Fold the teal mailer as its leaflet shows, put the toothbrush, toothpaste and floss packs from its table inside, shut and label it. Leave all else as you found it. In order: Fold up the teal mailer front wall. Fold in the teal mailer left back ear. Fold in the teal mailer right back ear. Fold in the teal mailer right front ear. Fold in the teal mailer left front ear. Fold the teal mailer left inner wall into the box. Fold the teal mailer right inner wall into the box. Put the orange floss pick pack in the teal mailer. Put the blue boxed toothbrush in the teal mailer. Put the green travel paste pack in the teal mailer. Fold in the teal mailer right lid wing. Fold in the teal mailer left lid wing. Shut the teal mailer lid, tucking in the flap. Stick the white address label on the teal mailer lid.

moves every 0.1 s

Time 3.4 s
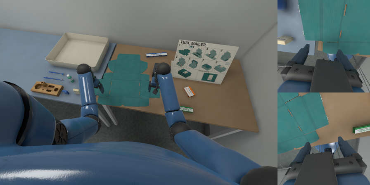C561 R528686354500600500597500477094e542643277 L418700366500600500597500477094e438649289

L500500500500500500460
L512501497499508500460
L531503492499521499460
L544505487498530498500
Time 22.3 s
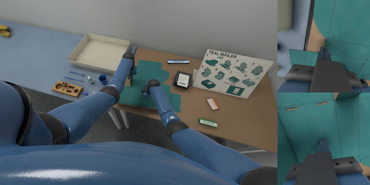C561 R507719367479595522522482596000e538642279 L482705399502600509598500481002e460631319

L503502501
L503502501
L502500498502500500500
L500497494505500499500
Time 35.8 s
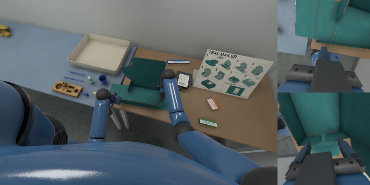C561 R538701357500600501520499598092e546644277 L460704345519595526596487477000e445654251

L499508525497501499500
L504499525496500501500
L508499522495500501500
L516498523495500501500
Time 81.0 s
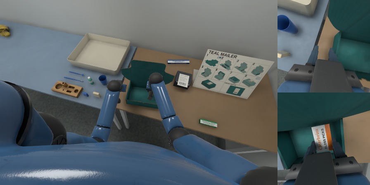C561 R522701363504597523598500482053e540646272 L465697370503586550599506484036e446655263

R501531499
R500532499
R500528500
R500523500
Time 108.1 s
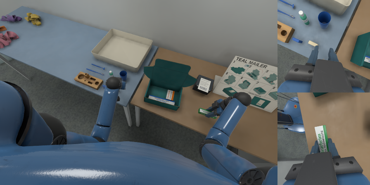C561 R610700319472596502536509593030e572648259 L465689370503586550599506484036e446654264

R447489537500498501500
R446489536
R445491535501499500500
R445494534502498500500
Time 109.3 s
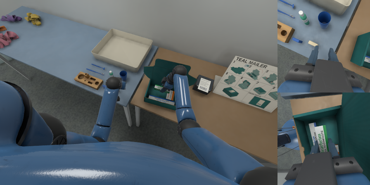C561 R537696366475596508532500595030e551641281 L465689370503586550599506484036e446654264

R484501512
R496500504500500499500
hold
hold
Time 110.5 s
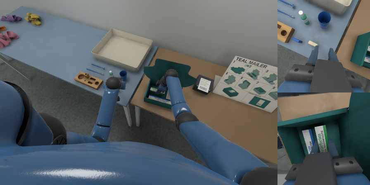C561 R533713369477597507532500595030e548637287 L465689370503586550599506484036e446654264

R500517500
R500512499500500500510
hold
R500501500
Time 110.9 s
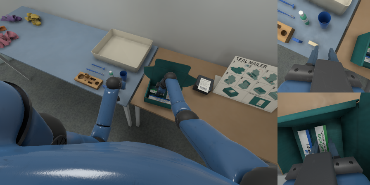C561 R533718369477597507531500595031e548636289 L465689370503586550599506484036e446654264

hold
hold
hold
hold
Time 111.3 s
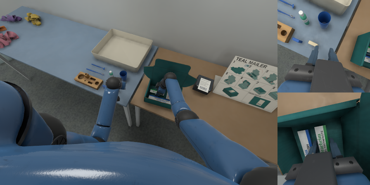C561 R533718369477597507531500595040e548636289 L465689370503586550599506484036e446654264

hold
R500491500 L512493509498512502500
R500480500 L524486519496525503500
R501461500 L532482525495533503500
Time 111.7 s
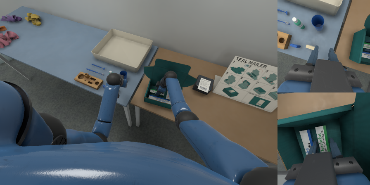C561 R533714370477597508531500595040e548637288 L470686374510588547594507466036e448654271

R503444499500500500495 L535480527495537504500
R515445492501500501500 L536478527496539504500
R529455483501500503500 L536478526497540502500
R539457481503499506500 L535478524499539501500
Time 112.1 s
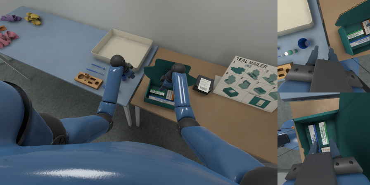C561 R539692366475596509532499595035e552642280 L486678386528591529559508419036e453647294

R545454484505499507500 L535478522500539501500
R548453488507500508500 L533479519500539500500
R550454492509501508500 L529480516500537499500
R552455498511501508500 L523484509499532498500
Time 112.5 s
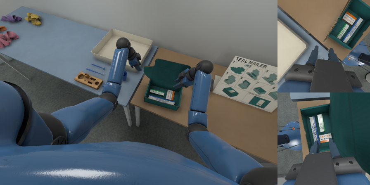C561 R557674360466592518532493594035e561644275 L499669394538592511511507401036e458635315

R554459504512501507500 L518487503499527498500
R558472513512501507500 L513489500499522498500
R558489518510500508500 L509492498499516499500
R546513514501499511500 L505496498499509499500
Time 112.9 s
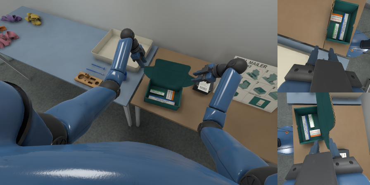C561 R585659365455582536535479591035e575639278 L507664395542591492470506405036e462626324

R530531506493497512500
R516533501492497510500 L500500501
R507525498494498507500
R502513498496499503500
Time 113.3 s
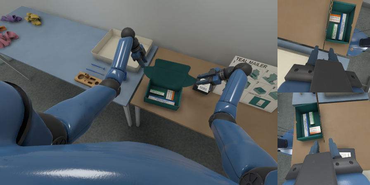C561 R594672365441576526533494594035e583632284 L507664395542590490467505406036e462625324

hold
R499500499
hold
hold
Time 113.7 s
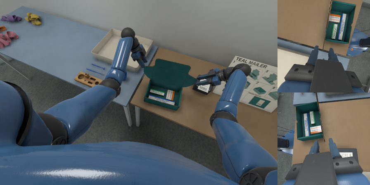C561 R594673366441577525533495594035e584631285 L507663395542590491468505406036e462625324

hold
hold
L501500499
hold
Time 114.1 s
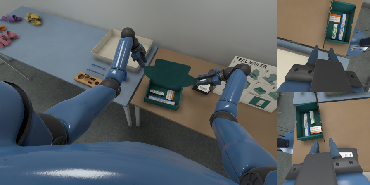C561 R594673365441577525533495594035e584631285 L507664395542590491468505406036e462625324

hold
hold
R496505502500499500500 L503506500
R492510504500498500491 L506512499500499501490
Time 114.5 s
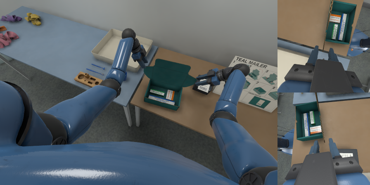C561 R593674366440577524532495595035e584631285 L509665395542590491468505405036e463625324

R490513505 L507515498
R490513504500499500486 L507515499500500500486
R493509502 L505511499
R496504501501500500464 L502505499500500500478
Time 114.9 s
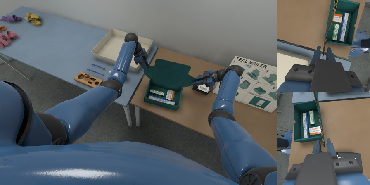C561 R589679368440577523531495595015e582631286 L511671394541591491468505405016e464625323

hold
hold
hold
R500500499500501500500 L500500499501499499500
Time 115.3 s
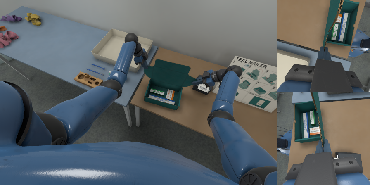C561 R589679368440576524531494595006e582631286 L511671394541591491468505405002e464625323

R498500494501507500500 L498500493502494498500
R495501487504514500500 L496500485504486498500
R492502482506524500500 L496501480505476496500
R489503480507532501500 L497503478505469495500
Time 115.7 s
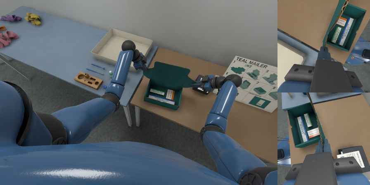C561 R587680362450574544556489582006e575642272 L509672388546589508495512401002e460636311

R486505481508536503500 L500504477504464493500
R484506483508538504500 L502504478504462492500
R483506487507539505500 L505505480503462491500
R482506490507538506500 L508505483502462491500
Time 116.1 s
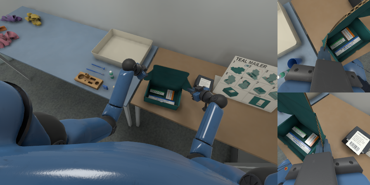C561 R580682356481566573592486536006e557654246 L510674379542582539552514416002e456649288

R483505493507534506500 L509504486501466491500
R485505496506530506500 L509504489501471491500
R486504498505528506500 L510503491500474492500
R487503500504526506500 L510502493499475493500
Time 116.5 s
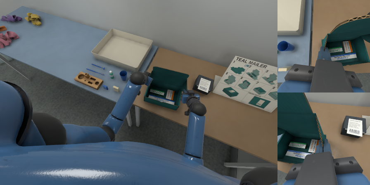C561 R575683354508559580600493495006e549655230 L513675374531577555582507443002e455652276

R488502502503524506500 L510501495498476493500
R489504501506522505500 L509503494501479493500
R490508498511518502500 L506507490508483491500
R492511495515512500500 L502511487512488491500
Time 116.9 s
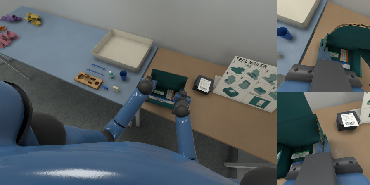C561 R570685353531551580593501463006e549654226 L516677370520572567596498473002e455653271

R495511493515505498500 L499511488513495494500
R497511493514501496500 L497512489513499495500
R498511494514500496500 L497512490514500496500
R498511495512500496500 L498512492513500496500
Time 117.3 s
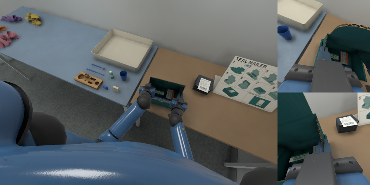C561 R568690351537528589591506460006e550654222 L515682366522552582597494477002e447655261

R499511496511500496500 L498511494511500496500
R499510496511500497500 L498511494511500497500
R499509497510500497500 L498509494509500497500
R499507498508500498500 L499507495507500498516
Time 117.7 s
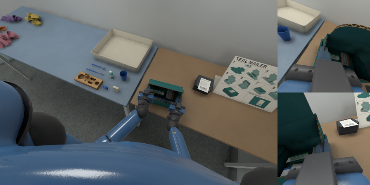C561 R567694349538512592592507461006e551654222 L514687363525537589597493476002e442655256

R499504499505500499500 L499505498505502500500
L498502500503505503500
L497499497502505504500
L496496492
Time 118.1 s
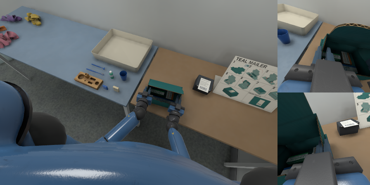C561 R567695349538509592592507462006e551654223 L513688362529534590596497471018e440654254

L495494484
L493491476499500500482
L500479472499500508500
L513464470499501519500
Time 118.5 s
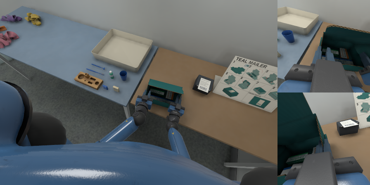C561 R567695349538509592592507462006e551654224 L512680351526537589595506470018e434653250

L525455471499506528500
L534453473499512533500
L538458482497518532500
L539464493494524529500
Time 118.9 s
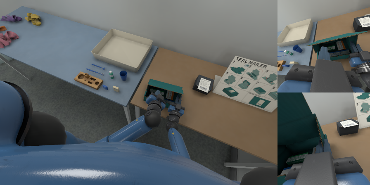C561 R567695349538509592592507462006e550654224 L526661341524550583574545451000e441655258

L539471502492529526500
L537478506489532522500
L532487508486533519500
L529495509485534517500
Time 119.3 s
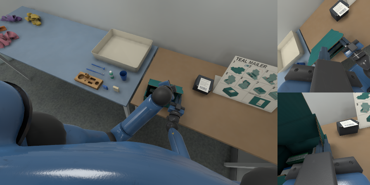C561 R567695349538509592592507462006e551654224 L542653343538573556525550417000e461653270

L524501507485531514500
L517506504486525512500
L512508502487520510500
L509507500489516508500
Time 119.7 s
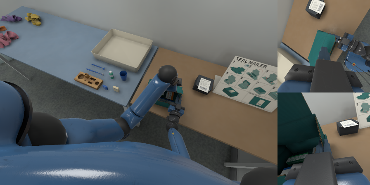C561 R567695349538509592592508462006e551654223 L549655345540588528488535407000e474646284

L505504499493510505500
hold
hold
hold
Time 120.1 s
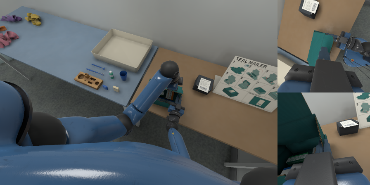C561 R567695349538509592592508462006e551654224 L550656345538591519478528407000e477644288

hold
L496508496499501498500
L492517491499501497500
L492521487501500497500
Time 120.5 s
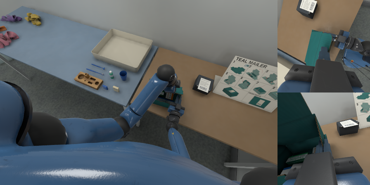C561 R567695349538509592592508462006e550654223 L548661342540590518478528407000e473646285

L494523486503499498500
L496527488505498498500
L498530493507497498500
L500531499508497498500
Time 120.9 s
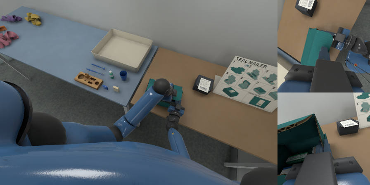C561 R567695349538509592592508462006e551654224 L546672338543586527482537409000e465651276

L501530504509497497500
L503526508510496497500
L504523511509496497500
L505521515508497497500
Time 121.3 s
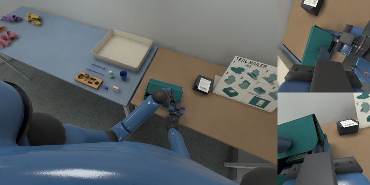C561 R567695349538509592592507462006e551654224 L548682342545579541489551415000e460653271

L506519517508497498500
L506514518508496498500
L506508516506497497500
L500500500499500500500
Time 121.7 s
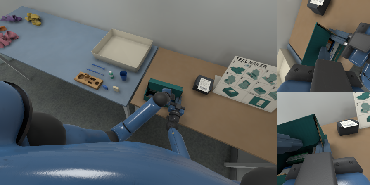C561 R567695349538509592592507462006e551654224 L550687348546573550495559419000e460653271

L494492483492503503500
L493482477487505504500
L493475480485506505540
L492474496485508506540
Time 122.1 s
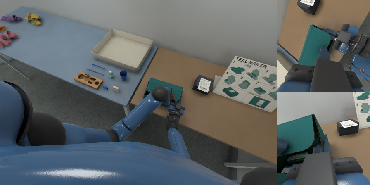C561 R567694349538509592592507461006e551654224 L546679340543584531484541410000e461652272

L490475513485510506540
L489474522485511506540
L489475521486510505540
L493484512491506503540
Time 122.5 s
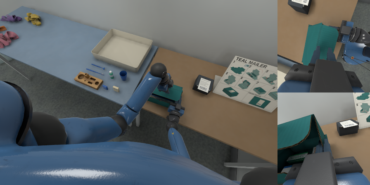C561 R567694349538509592592507461006e551654223 L542668348539592507468521407033e470646287

L497495504497502502540
hold
hold
hold
hold
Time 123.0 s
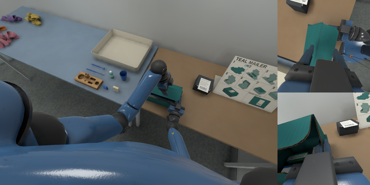C561 R567695349538509592592507462006e551654224 L542668349538592506467519407066e471645290

L501509508500502500500
L502519515500505500500
L502519511
R500501500500500500512 L500515504
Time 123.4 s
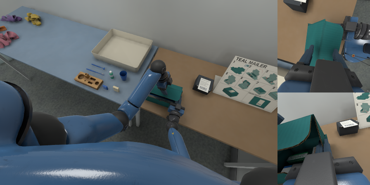C561 R567695349538509592592507461006e551654223 L542674353538592504463519409066e472644292

L499510500
R500500499 L500506499
R498499494
R494498486
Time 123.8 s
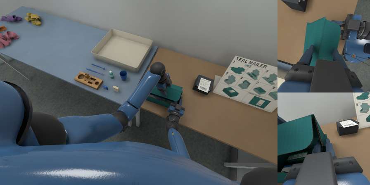C561 R567695349538509592592507461018e551654223 L542677353538592504463519409066e471645291

R491497478
R491497472499501500482
R501497471493504501500
R513498474487507503500
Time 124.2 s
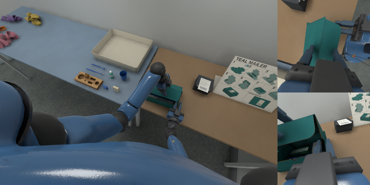C561 R564694337540514590591506459018e554652212 L542677353538592504463519409066e471645291

R517499484484508506500
R515499494483507508500
R511499503483504508500
R509499507483501509500
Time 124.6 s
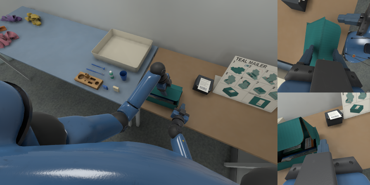C561 R570693332546536581586504449000e552651209 L542677353538592504463519409066e471645291

R506498510484496511500
R503499511486491512500
R501499511489487512500
R499499511492485512500
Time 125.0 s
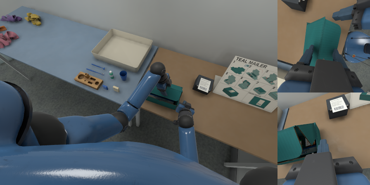C561 R573692337528562573590510458000e548653215 L542677352538592504463519409066e471645291

R498499512496483512500
R498500512500481512500
R497502512504482510500
R495504513507483508500
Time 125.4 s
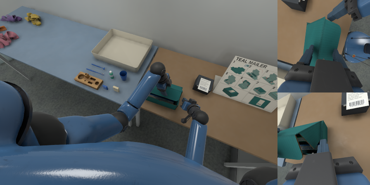C561 R573692342500566575595524479000e546654223 L542677352538592504463519409066e471645291

R494505513508485506500
R493505512507488504500
R494504508505493502500
R498501503
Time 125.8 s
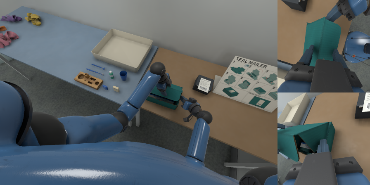C561 R570695347479556580595532502000e547654229 L542677352538592504463519409066e471645291

hold
hold
R499506500
R499512501 L500501500502500499494
